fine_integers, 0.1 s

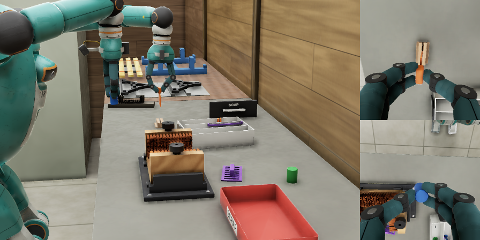R 361 -339 196, 0 5 -100, -3 100 5, 7, tips 0 -13 144, 12 11 146, -12 11 146. L 533 -3 133, -6 -1 -100, 100 -6 -6, 4, tips 0 11 144, 12 -11 146, -12 -11 146. Base. Camera 298 -1681 473, 17 95 -26, 98 -18 -1
36064,-33884,19581,-517,31395,751,691,0,-1316,14430,1151,1073,14620,-1151,1098,14589,53302,-334,13347,-22605,-21237,794,443,0,1068,14444,1151,-1089,14632,-1152,-1080,14629,0,0,0

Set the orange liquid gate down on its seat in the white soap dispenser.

36073,-33888,19577,-517,31397,750,0,0,1590,12729,1151,-1289,13367,-1152,-1261,13373,53300,-287,14313,-22590,-21223,815,0,0,-1835,12641,1151,1337,13361,-1151,1344,13358,0,0,0
